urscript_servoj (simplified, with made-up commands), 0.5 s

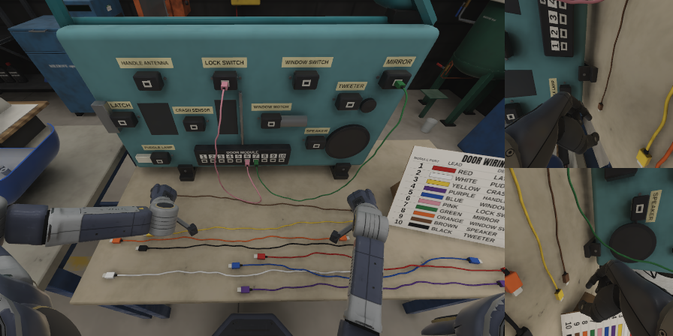R joints 88 -5 -68 103 -16 -47 -45, 472 -388 93, 15 -69 -71, 98 22 -1, 14, tips 15 26 124, 15 67 126, 6 43 74, -10 41 66, -21 39 59. L joints 52 77 -130 101 7 -74 62, 491 332 93, 14 70 -71, -98 21 1, 14, tips 15 -26 124, 15 -67 126, 6 -43 74, -10 -40 66, -22 -39 59. Torso joints 591. Base. Head 0 48. Camera 111 2 710, 67 0 -74, 0 -100 0
right: servoj([1.5299, -0.0849, -1.1890, 1.8033, -0.2796, -0.8236, -0.7936])
right: rq_move(218)
right: set_thumb([0.015, 0.026, 0.124])
right: set_index([0.015, 0.067, 0.126])
right: set_middle([0.006, 0.043, 0.074])
right: set_ring([-0.010, 0.041, 0.066])
right: set_little([-0.021, 0.039, 0.059])
left: servoj([0.9019, 1.3455, -2.2674, 1.7685, 0.1196, -1.2879, 1.0742])
left: rq_move(218)
left: set_thumb([0.015, -0.026, 0.124])
left: set_index([0.015, -0.067, 0.126])
left: set_middle([0.006, -0.043, 0.074])
left: set_ring([-0.010, -0.040, 0.066])
left: set_little([-0.022, -0.039, 0.059])
set_torso([0.591])
set_base([0.000, 0.000, 0.0000])
set_head([0.0006, 0.8383])

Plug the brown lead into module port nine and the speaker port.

right: servoj([1.1714, 0.2998, -1.2583, 1.5360, -0.4981, -1.0023, -0.0064])
right: rq_move(220)
right: set_thumb([0.015, 0.027, 0.125])
right: set_little([-0.022, 0.040, 0.059])
left: servoj([0.7019, 1.2642, -2.1302, 1.2453, 0.2940, -1.1374, 1.0078])
left: set_ring([-0.010, -0.040, 0.065])
left: set_little([-0.021, -0.039, 0.058])
set_base([0.000, 0.000, 0.0001])
set_head([0.0035, 0.8373])
